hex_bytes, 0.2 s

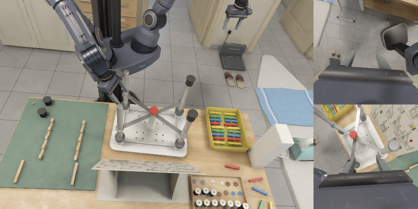R -56 765 620, 47 88 -7, -40 15 -90, 63. L 504 679 1108, 0 100 0, -99 0 -13, 65. Base. Camera 1061, 10 79 61, 99 -13 0

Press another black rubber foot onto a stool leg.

5CF9E27C876F80E9056D9800800800800800800684800800800
